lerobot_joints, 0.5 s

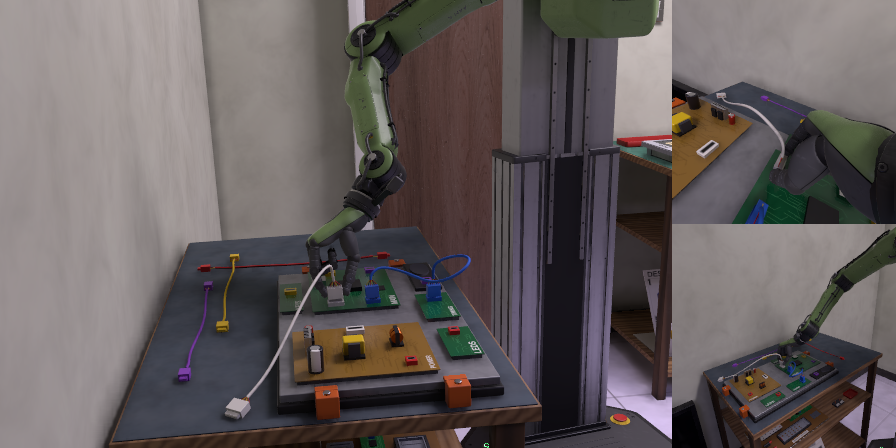R joints -37 57 84 -44 137, 262 -617 841, 36 -5 -93, -5 -100 4, 9, tips 20 31 124, 16 63 125, 7 45 63, -10 43 56. Torso joints 831. Base. Camera 1372 -864 1271, -94 22 -27, 24 97 -5
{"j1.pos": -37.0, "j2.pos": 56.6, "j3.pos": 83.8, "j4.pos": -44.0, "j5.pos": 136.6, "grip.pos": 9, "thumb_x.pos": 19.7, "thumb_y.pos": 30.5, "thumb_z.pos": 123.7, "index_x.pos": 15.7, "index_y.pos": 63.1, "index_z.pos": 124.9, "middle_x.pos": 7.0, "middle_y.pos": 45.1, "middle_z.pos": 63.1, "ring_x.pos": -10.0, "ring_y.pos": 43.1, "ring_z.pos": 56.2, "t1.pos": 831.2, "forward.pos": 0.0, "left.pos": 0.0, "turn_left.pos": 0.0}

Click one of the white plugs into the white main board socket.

{"j1.pos": -34.8, "j2.pos": 54.5, "j3.pos": 82.6, "j4.pos": -46.4, "j5.pos": 136.3, "grip.pos": 0, "thumb_x.pos": 17.5, "thumb_y.pos": 66.7, "thumb_z.pos": 106.6, "index_x.pos": 22.6, "index_y.pos": 26.9, "index_z.pos": 106.5, "middle_x.pos": 6.9, "middle_y.pos": 45.1, "middle_z.pos": 63.1, "ring_x.pos": -10.0, "ring_y.pos": 43.1, "ring_z.pos": 55.2, "t1.pos": 830.6, "forward.pos": 0.0, "left.pos": 0.0, "turn_left.pos": 0.0}
